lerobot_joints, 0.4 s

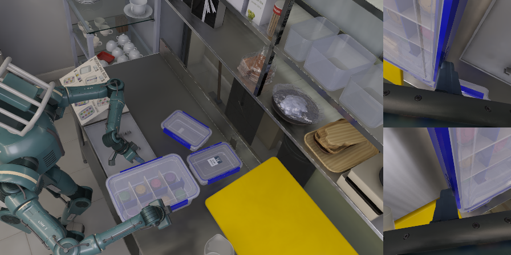R joints 74 43 -67 76 91 -65 4, 624 -193 132, 35 49 -80, -46 83 31, 0. L joints 85 28 -91 117 46 -90 124, 487 66 126, 62 4 -79, -46 83 -32, 0. Torso joints 398. Base. Camera 572 -884 1508, 8 65 -76, 99 0 11
{"right_j1.pos": 73.7, "right_j2.pos": 42.6, "right_j3.pos": -67.4, "right_j4.pos": 76.0, "right_j5.pos": 91.4, "right_j6.pos": -64.6, "right_j7.pos": 3.9, "right_grip.pos": 0, "left_j1.pos": 85.2, "left_j2.pos": 28.2, "left_j3.pos": -91.5, "left_j4.pos": 116.9, "left_j5.pos": 46.3, "left_j6.pos": -90.3, "left_j7.pos": 123.9, "left_grip.pos": 0, "t1.pos": 398.1, "forward.pos": 0.0, "left.pos": 0.0, "turn_left.pos": 0.0}

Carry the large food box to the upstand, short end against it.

{"right_j1.pos": 74.2, "right_j2.pos": 55.9, "right_j3.pos": -67.0, "right_j4.pos": 100.3, "right_j5.pos": 82.2, "right_j6.pos": -61.4, "right_j7.pos": 16.0, "right_grip.pos": 42, "left_j1.pos": 93.6, "left_j2.pos": 14.2, "left_j3.pos": -93.3, "left_j4.pos": 116.3, "left_j5.pos": 55.4, "left_j6.pos": -104.6, "left_j7.pos": 130.4, "left_grip.pos": 42, "t1.pos": 399.5, "forward.pos": 0.1, "left.pos": 0.0, "turn_left.pos": 0.0}
